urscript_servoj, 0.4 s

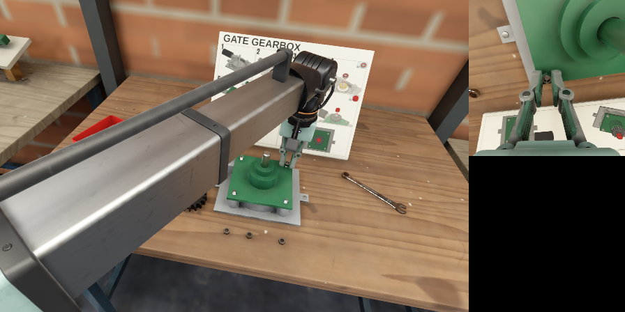R joints -1 89 172 172 0 -89 158, 854 11 67, 0 0 -100, -39 92 0, 12. Torso joints 682. Base. Camera 384 -172 512, 59 44 -68, 64 -76 6
servoj([-0.0141, 1.5495, 0.172, 0.172, 0.0001, -1.5499, 2.7524])
rq_move(222)
set_torso([0.682])
set_base([0.000, 0.000, 0.0000])

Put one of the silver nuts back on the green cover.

servoj([-0.0141, 1.5495, 0.172, 0.172, -0.0003, -1.5493, 2.9255])
rq_move(255)
set_base([0.000, 0.000, -0.0001])
